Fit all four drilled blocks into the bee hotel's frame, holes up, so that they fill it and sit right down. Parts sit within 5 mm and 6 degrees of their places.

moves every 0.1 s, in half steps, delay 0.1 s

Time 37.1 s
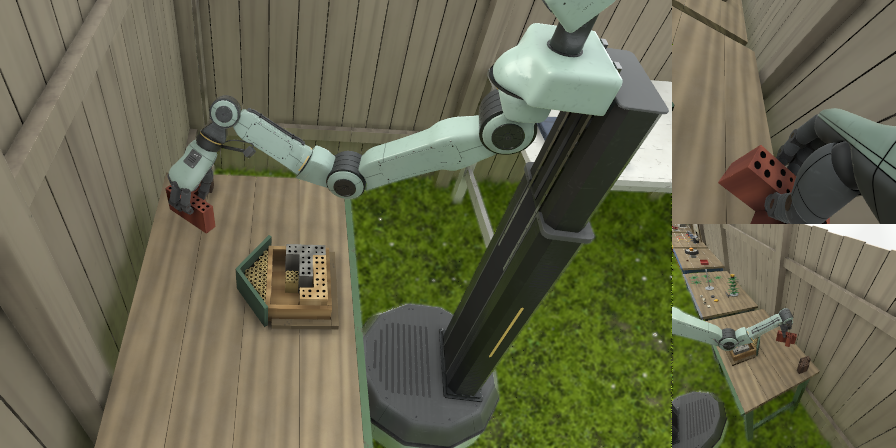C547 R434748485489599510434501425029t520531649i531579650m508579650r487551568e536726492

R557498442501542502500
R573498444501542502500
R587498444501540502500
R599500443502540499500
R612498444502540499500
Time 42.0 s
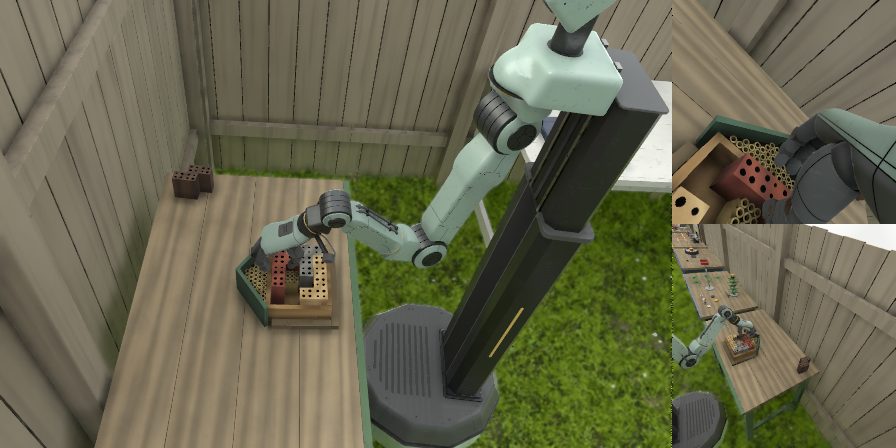C547 R491763455499599516400500495044t520524649i531587650m508588650r487549575e587757474

R499498503t500499500i500502500m500501500r500500503
R489490509500504500500t500496500i500505500m500504500
R475482520497510499500t500492500i500508500m500508500r500500501
R440486543493522500500t500490500i500510500m500510500
R408494567488534501500t500489500i500511500m500511500
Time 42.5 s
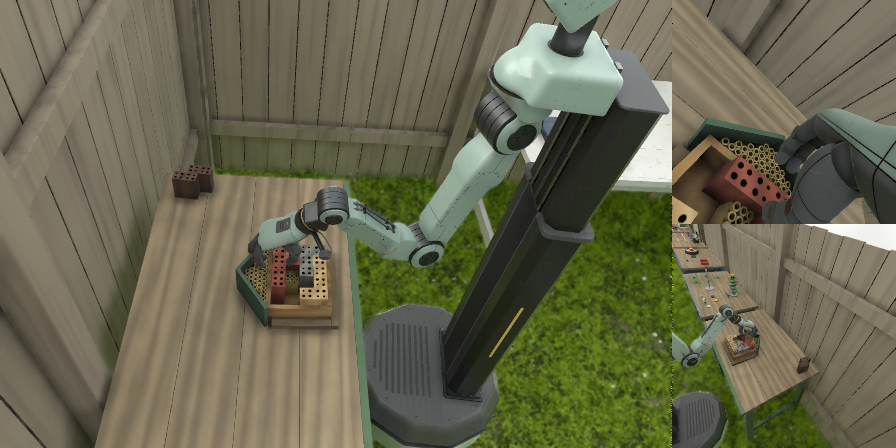C547 R487761458500599515400500501055t519519649i531593650m508593650r487548579e580755474

R389498586487542502500t500489500i500511500m500511500
R383500595486546504500t500488500i500511500m500511500
R387500597486548507500t500490500i500509500m500509500
R394498597487550509500
R403498596488550511500
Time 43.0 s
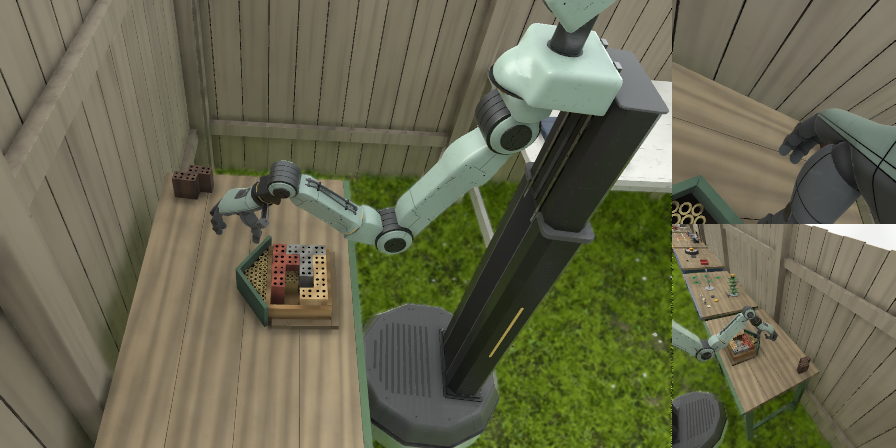C547 R457761482502600501409501541088t519503649i531610650m508610650r487548579e557745479

R412500595489550512500
R421500594489550512500
R430498593490550514500
R438498590493548514500
R445500587494548516500
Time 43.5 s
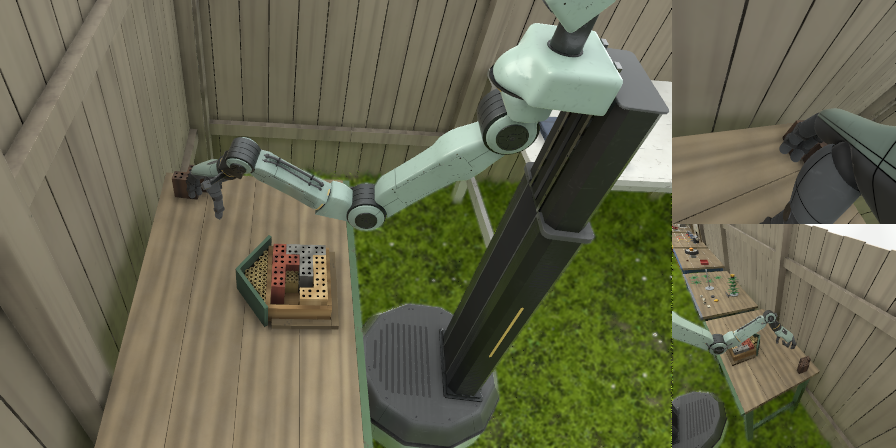C547 R436761505492599491434501575091t519501649i531611650m508611650r487548579e544735486

R454500586494550516500
R461502586496550515500
R469500583497550517500
R477502581498550518500
R486508572500546514500
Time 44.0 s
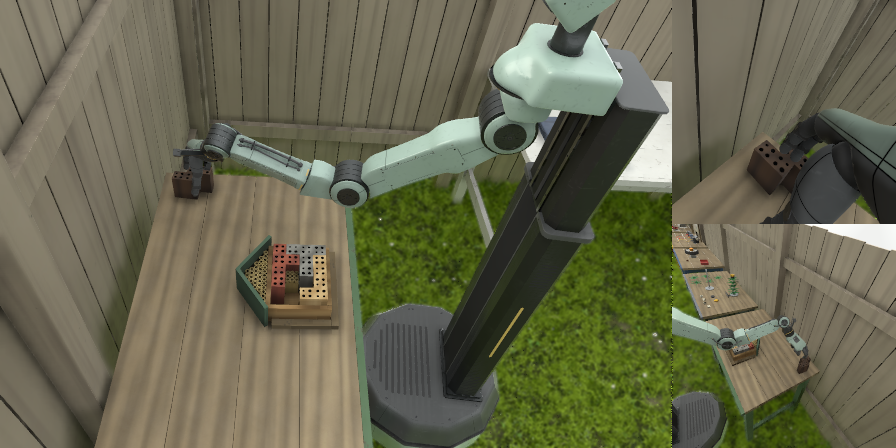C547 R422761531473596494480501598091t519501649i531611650m508611650r487548579e531720494

R491514562502538513500
R496516541501526509500
R499514520501514504500
R500508507
R501502502501502502500
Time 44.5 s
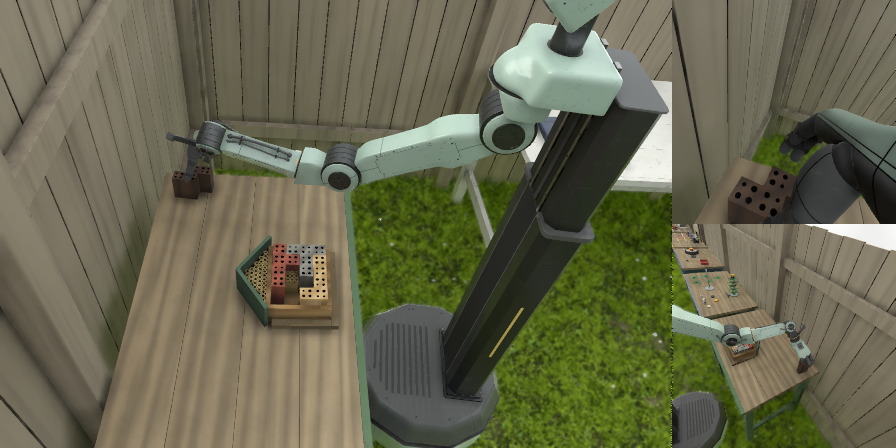C547 R420764543465594501505501600091t519501649i531611650m508611650r487548579e527714497

hold
hold
R499506498t500502500m500499500
R498516497t500505500i500496500m500495500
R499532498t500505500
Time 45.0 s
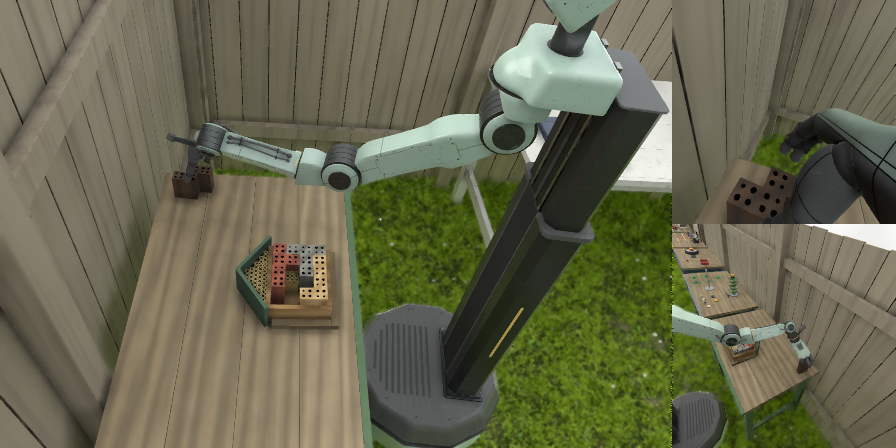C547 R420765543464593502506500600090t519502649i531611650m508611650r487548579e527714497

R500544500t500505500i500496500m500495500
R500536500t500505500i500496500m500495500
R500520500t500505500i500496500m500495500
R502508499t500505500i500496500m500495500
Rt500505500i500496500m500495500
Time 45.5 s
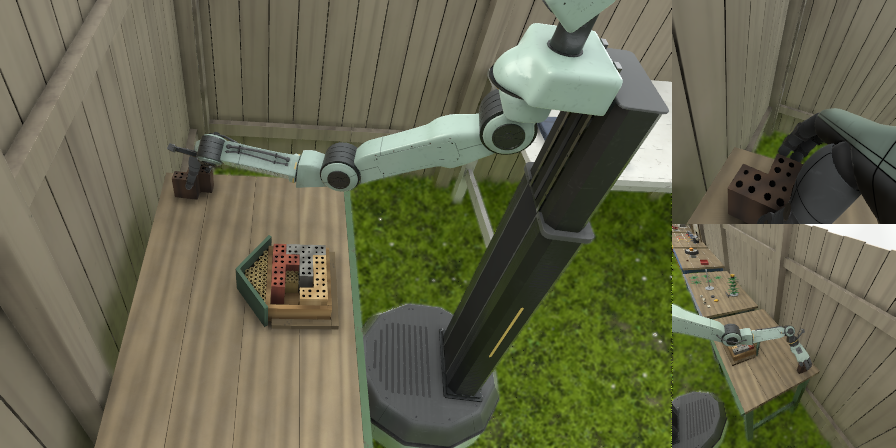C547 R420774543464593502506500600074t519509649i531604650m508602650r487548579e527714497

Rt500504500i500496500m500499500
Rt500504500i500496500
Rt500499500i500495500
Rt500505500i500498500m500496499
Rt501519498i499492499m500490498r500501497
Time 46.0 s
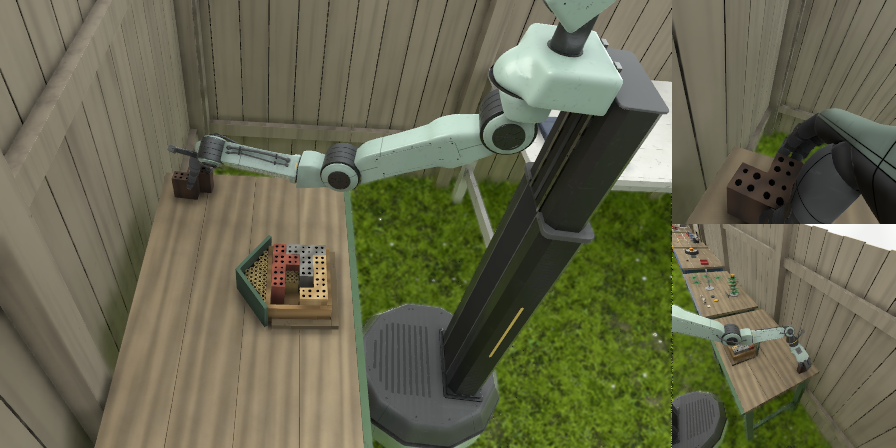C547 R420774543464593502506500600069t519512649i531600650m508600650r487548579e527714497

Rt502532495i499486499m499485497r500500496
Rt503535493i499484498m499483496
Rt503536493i499482498m499481496r500500497
Ri499481498r500500497
Rr500500497
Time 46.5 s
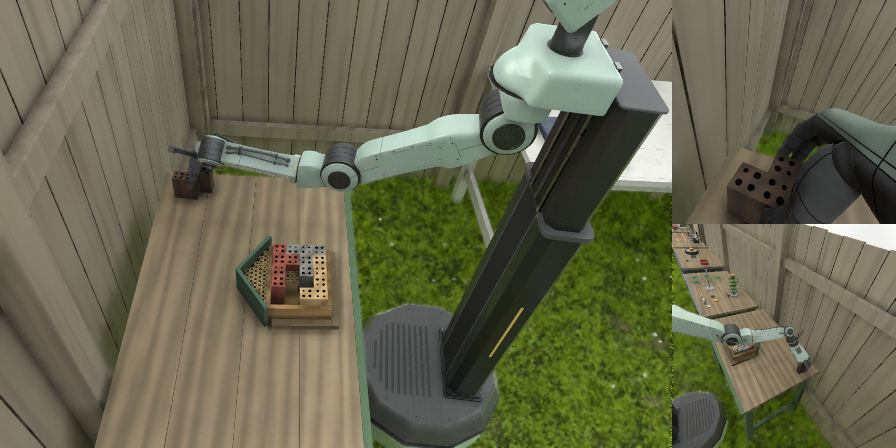C547 R420774543464593502506500600065t520515649i531599650m508599650r487549575e527714496

Rr500501497
Rr500501497
R500494500e499492498
R500484500r500501497e499482498
R500470500e499472498
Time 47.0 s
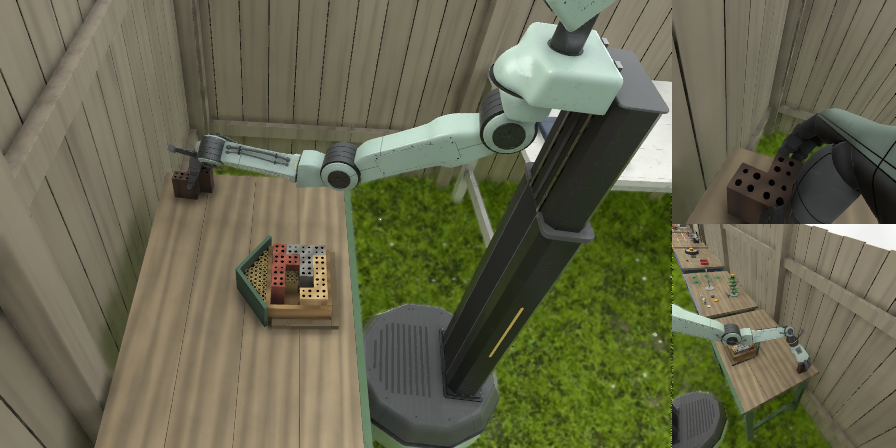C547 R420772543464593502506500600065t520515649i531598650m508598650r487550570e527712497

R500460500e500464500
R500452500m500482496r500502499e500462500
R500448500e502464499
R502454499e502464499
R502460499e502460499
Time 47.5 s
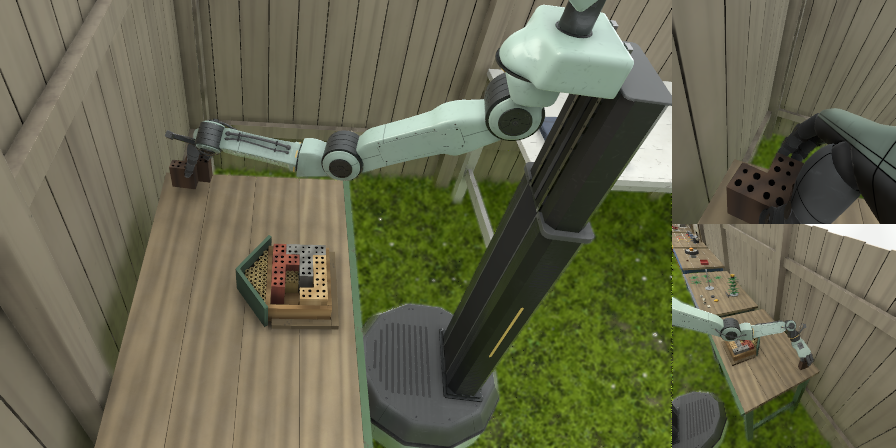C547 R419761543464593502506500600065t520515649i531598650m509598650r487552568e527704497

R500460500e500458500
R500456500e500460500
R502458499e500462500
R502460499e500460500
R500458500e500460500
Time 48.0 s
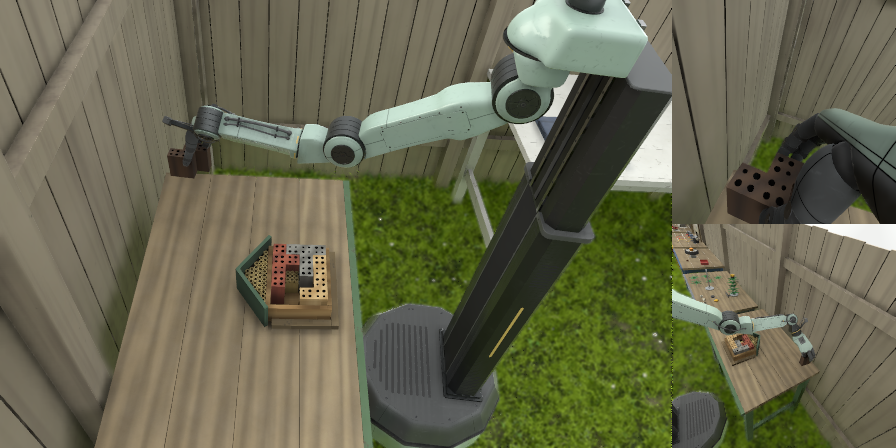C547 R420749543464593502506500600065t519515649i531598650m509598650r487552568e527691496

R500458500e500462500
R501462502e500462500
R500462500e500462500
R500462500e500462500
R502462499e502462499
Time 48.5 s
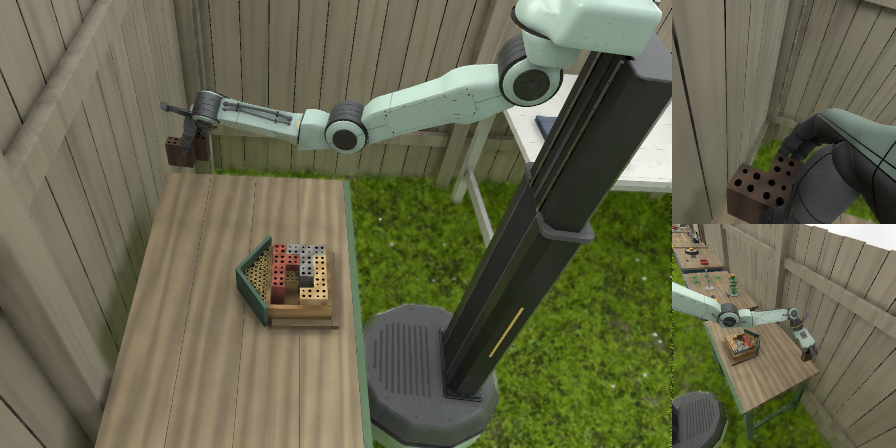C547 R419738543464593502506500600065t519515649i531598650m509598650r487552568e527681497

R502460499e502460499
R500456500e500460500
R500458500e500462500
R500462500e500462500
R502466499e500462500
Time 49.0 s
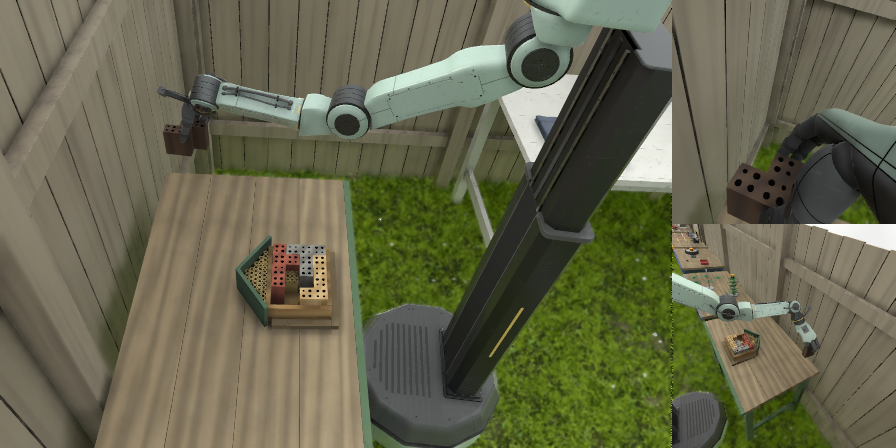C547 R419728543464593502506500600065t519515649i531598650m509598650r487552568e527670496

R500470500e500460500
R502480499e500470500
hold
R500498500
hold
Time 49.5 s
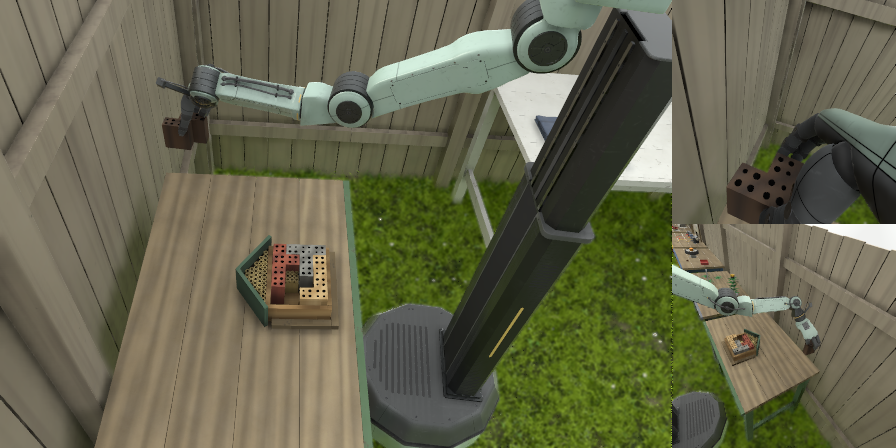C547 R420724543464593502506500600065t519515649i531598650m509598650r487552568e527664496

hold
hold
R505496497500496500500
R509498492500490500500
R517498482500482500500
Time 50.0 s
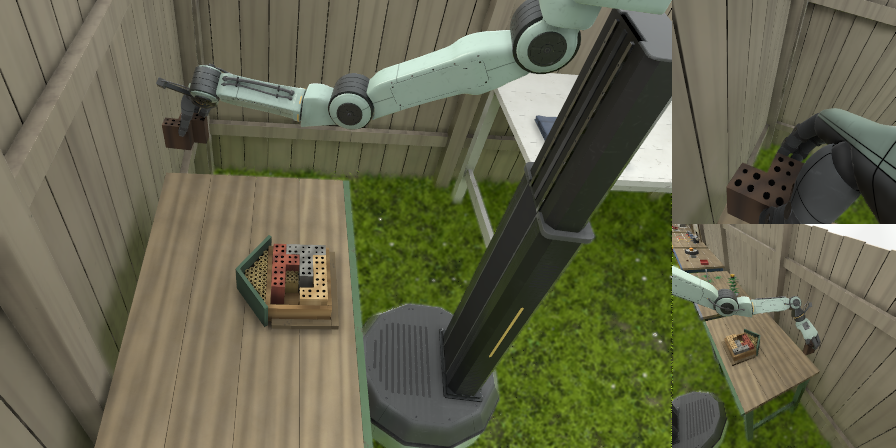C547 R420724543464593501503500600065t519515649i531598650m509598650r487552568e527665496

R523498473500474500500
R528498469500470500500
R533498463500464500500
R536500457500458500500
R540500452500454500500
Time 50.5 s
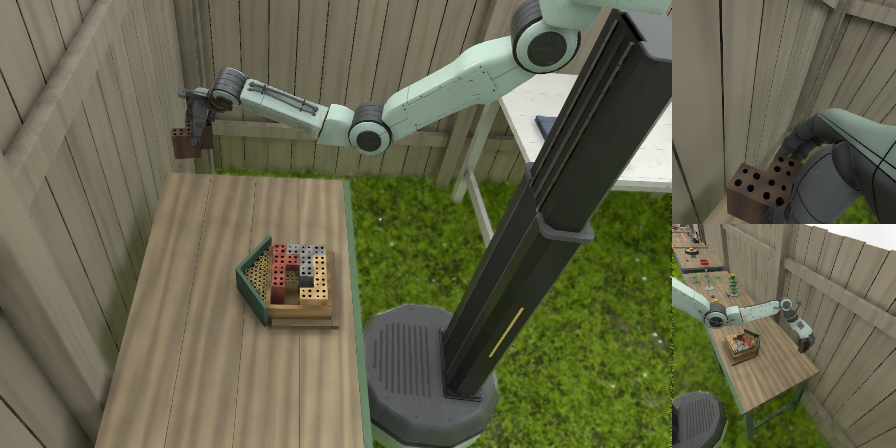C547 R428724532466594490471500596065t519515649i531598650m509598650r487552568e544684494

R543498449499450503500
R545498448498446501500
R544498447500446500500
R543498445498446501500
R543500445497446499500
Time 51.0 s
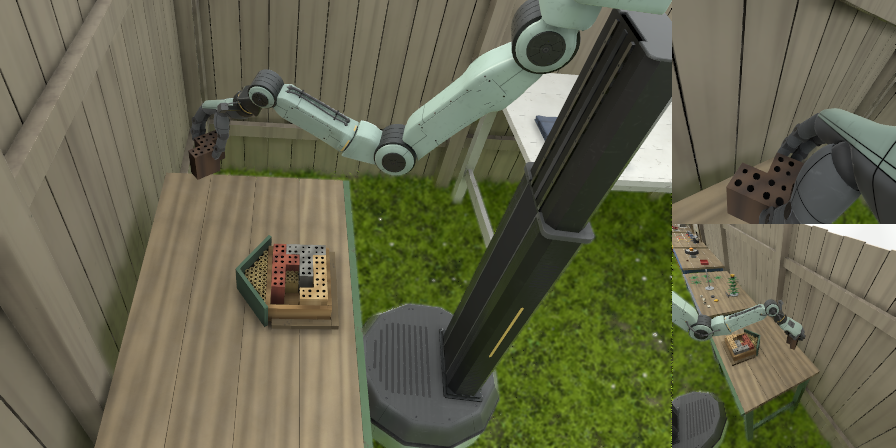C547 R439724519473594477432499574065t519515649i531598650m509598650r487552568e558694494

R540498444497446499500
R540498444498446501500
R543500445500446500500
R543498445499448498500
R541498443496448498500
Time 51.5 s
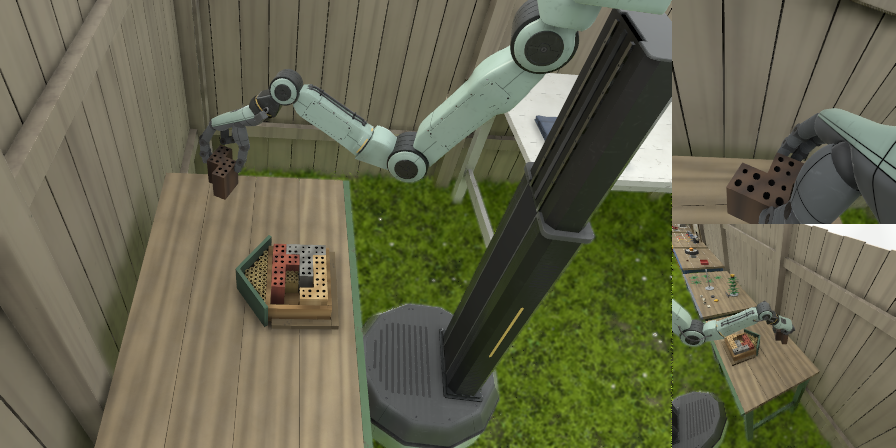C547 R453724501490594467404499527065t519515649i531598650m509598650r487552568e568700494

R541500443497446499500
R541500443499446498500
R540498442499446498500
R540498442496446498500
R540500442498446497500
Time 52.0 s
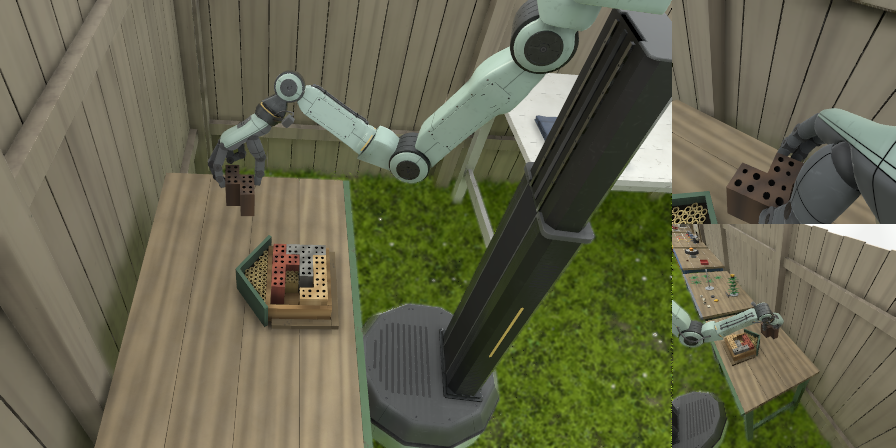C547 R466724485507594466403499476065t519515649i531598650m509598650r487552568e568700494

R540498442499446498500
R540498442499446498500
R542500441498446497500
R541500439498448497500
R541498439499448498500
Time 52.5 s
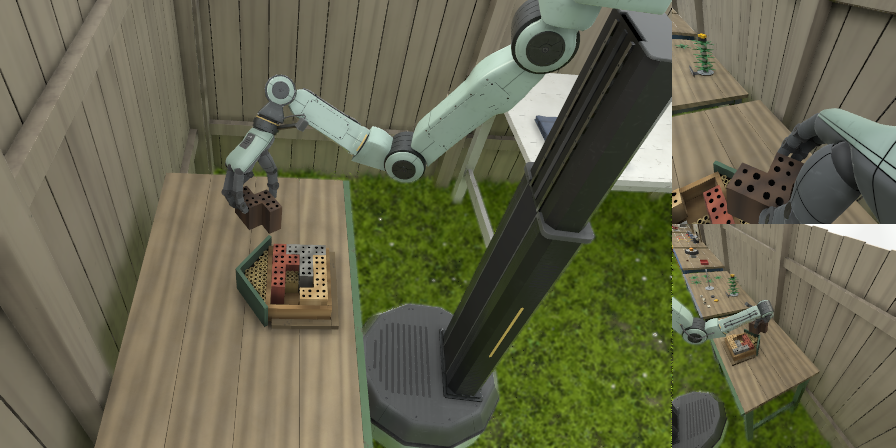C547 R478724469524594474427499432065t519515649i531598650m509598650r487552568e564698492

R542498438499446498500t504536493i498482498m499482497
R542514438499446498500
R542532438501446497500
R542554438499446496500
R544574439499448498500
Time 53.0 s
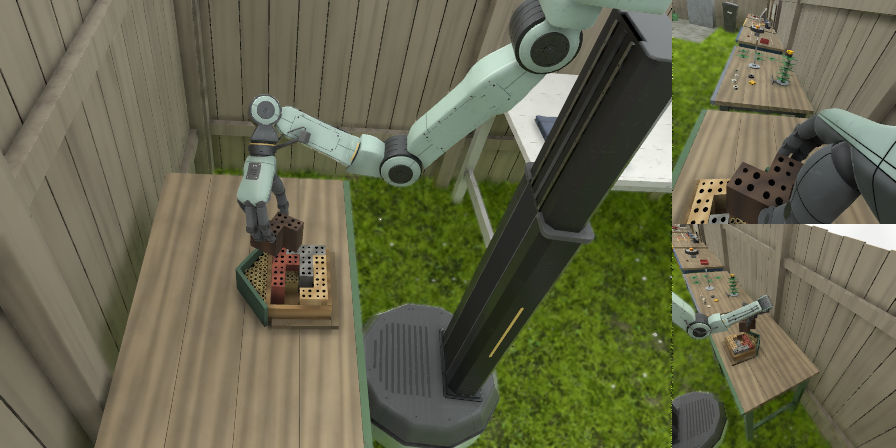C547 R491731453534593489470500404065t520514649i531598650m508598650r487552568e559696485

R543582442499452498500
R539576447499456498500
R528550462500468500500
R515524480500482500500
R506506494498492501500
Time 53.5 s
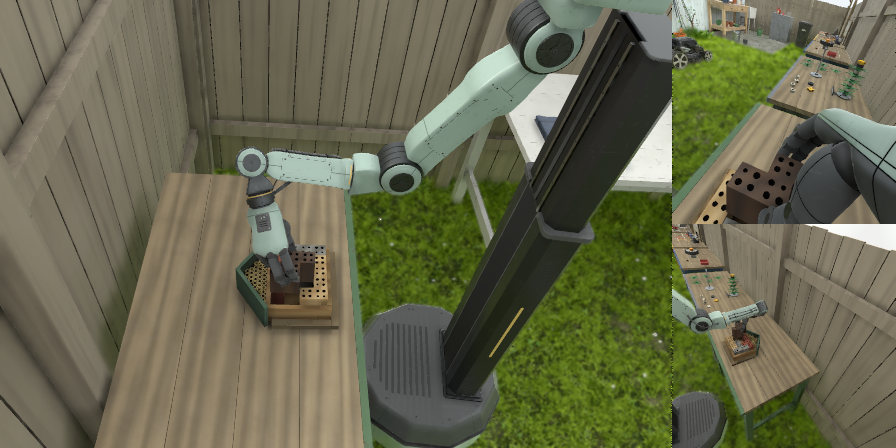C547 R500748442537593502505500400065t520514649i531598650m508598650r487552568e558695478

hold
R500498500
hold
R500500500t502537492m500483496
R498506501
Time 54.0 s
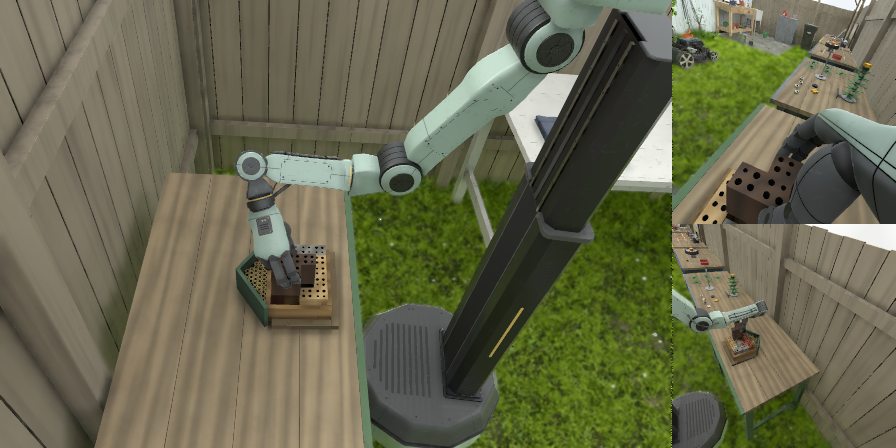C547 R500748442536593502506499400065t520514649i531598650m508598650r487552568e558695478

R498516501
R498518501
R498516501
R500510500
R500506500
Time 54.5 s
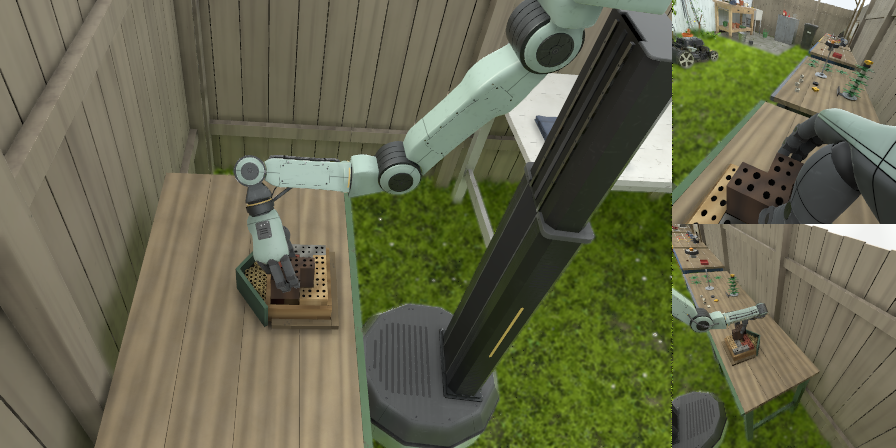C547 R499752442536593502506499400064t520515649i531598650m508598650r487552568e557695478

R500504500
hold
hold
R501514502
R501528502
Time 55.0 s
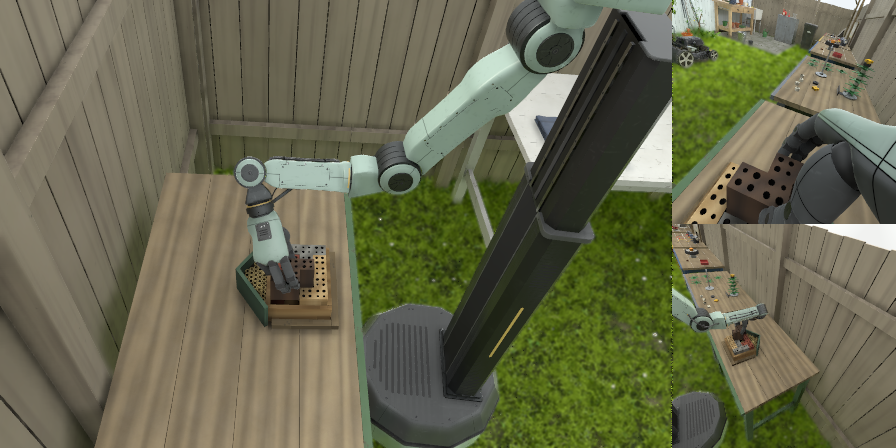C547 R499754442536593502506499400064t520515649i531598650m508598650r487552568e557694478

R501528502
R500522500
hold
R500502500
hold
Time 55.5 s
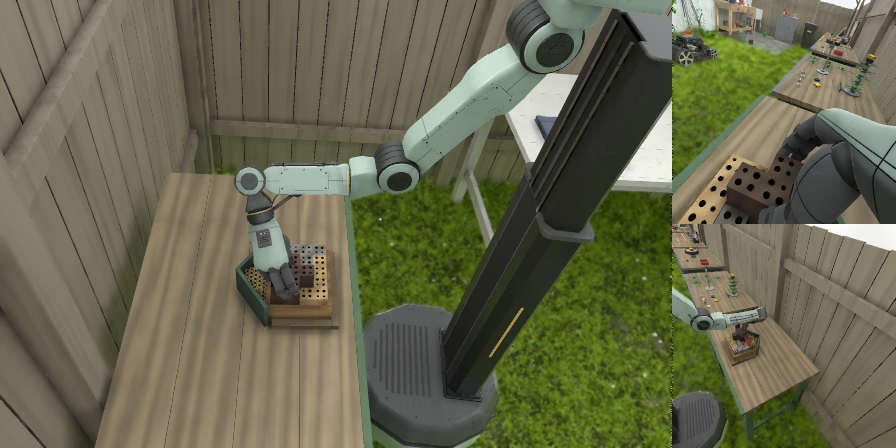C547 R499759442536593501506499400064t520515649i531598650m508598650r487552568e556694478

Rt501536492
R500502500
R502522499501500502500
R503542501
R503546501499500503500
R500540500
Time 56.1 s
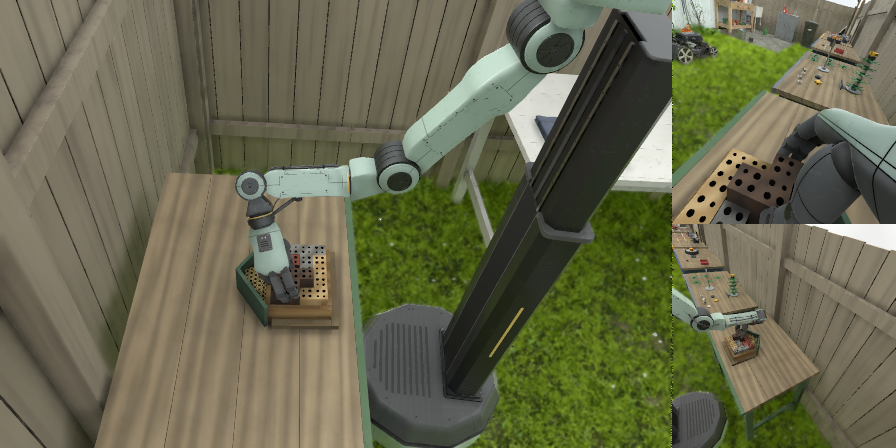C547 R500766442536593502506500400064t519515648i531599650m508599650r487552568e556694478

R500528500
R500516500
R500506500
hold
hold
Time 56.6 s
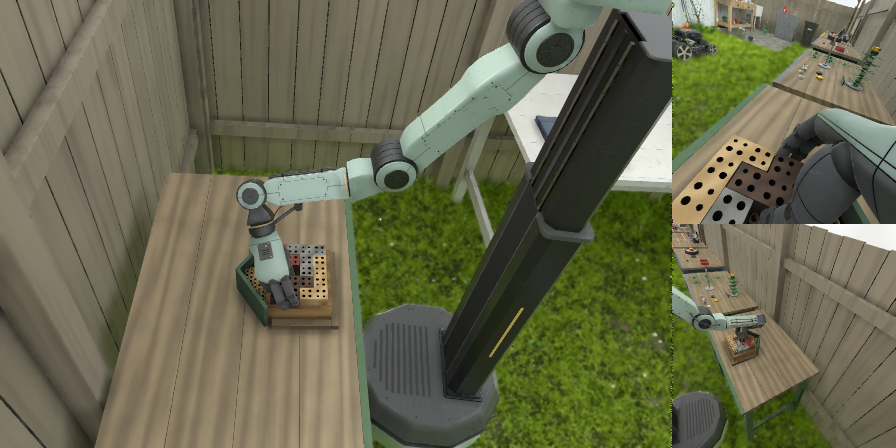C547 R500771442535594501506499400064t519515648i531598650m509598650r487552568e555693478

Rt501519498i499491499m500491498
Rt500501500i500500501m500499500
Rt500499500i500501500m500501500
R500496500
R500476500t500501500i500501500m500501501
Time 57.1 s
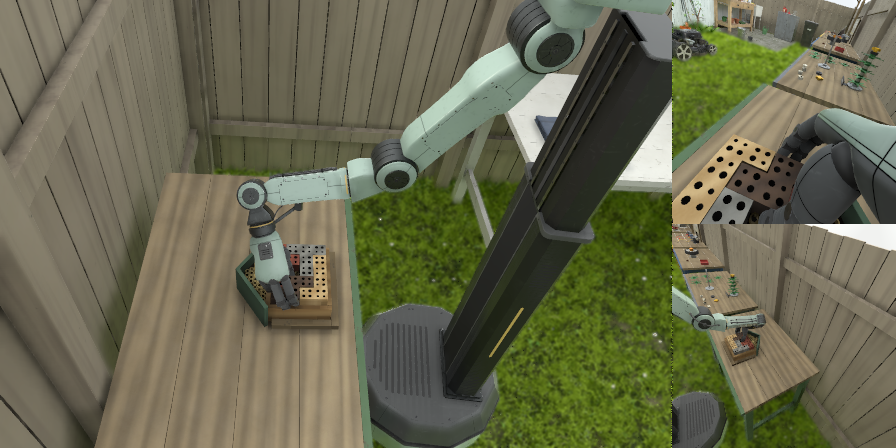C547 R500771442535594501506499400068t519512649i531600650m509600650r487552568e555693478

R498452501t500500499i500501500m500501500
R489428512t500496500i500505500m500505500r500500501
R478414524t500492500i500507500m500507500r500498505
R458410545t500494501i500505500m499505500r500499506
R445414558t500498500m499501499r500499506
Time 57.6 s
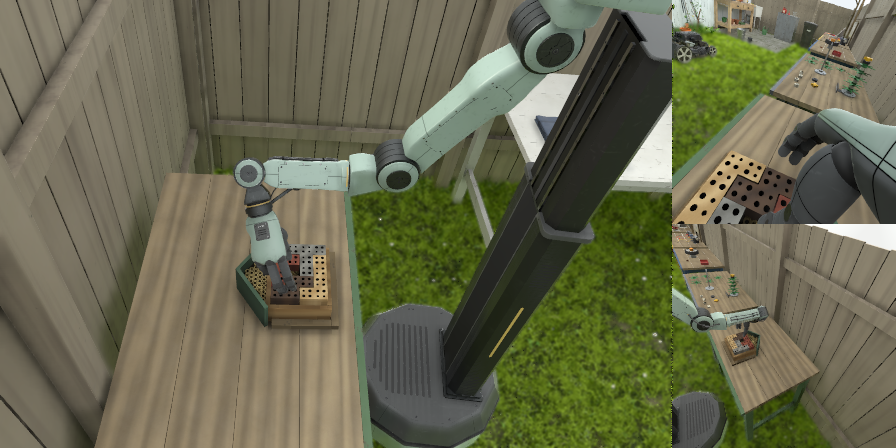C547 R496754446534594501506499400080t519507648i531606650m509606650r487551571e556694479

R453434548i500499499r500499506
R473460528m500499500r500498505
R491482511i500499500r500498504
hold
R500498500
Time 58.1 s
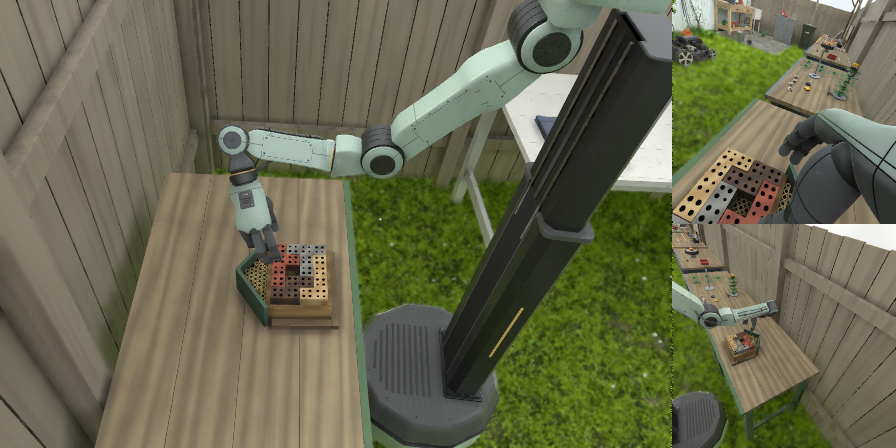C547 R488742455535594501506499400080t519507648i531606650m508605650r487548579e547687483

hold
hold
hold
hold
hold
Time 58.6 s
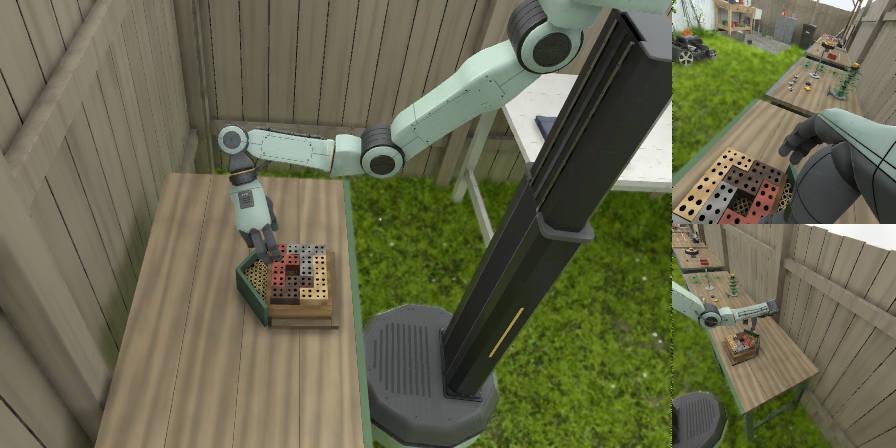C547 R488741455535594502506499400079t519507648i531605650m508605650r487548579e547687483

hold
hold
hold
hold
hold
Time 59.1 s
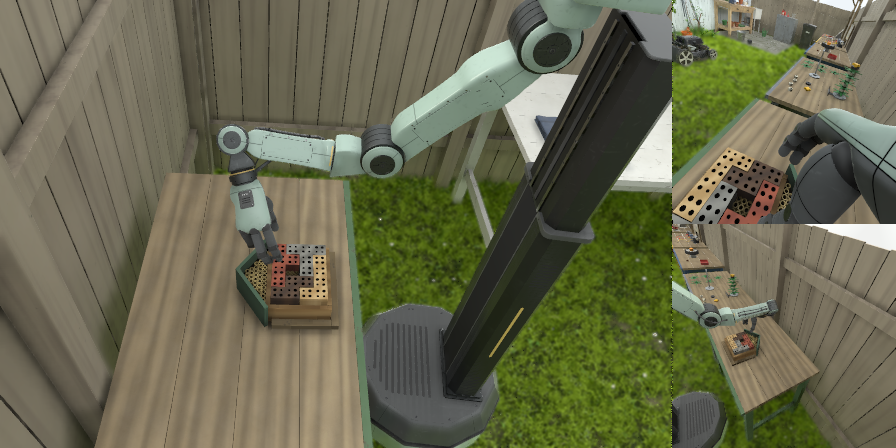C547 R488741455535594502506499400079t519507648i531605650m508605650r487548579e547687483

hold
hold
hold
hold
hold
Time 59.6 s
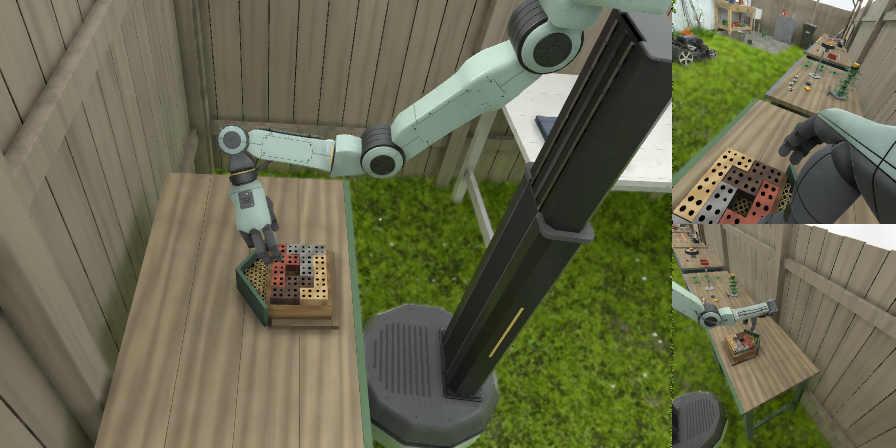C547 R488741455535594502506499400079t519507648i531605650m508605650r487548579e547687483

done
